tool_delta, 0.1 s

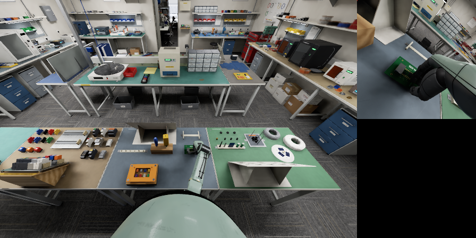R 154 948 543, 0 100 0, 0 0 100, 9, tips 20 38 148, 31 67 150, 8 67 150, -13 49 78. Base. Head 0 45. Camera 983, 0 71 71, 100 0 0

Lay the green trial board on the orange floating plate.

R500500492500500500491t502525491i497489495m499489494r500500496 B500500500 E500500
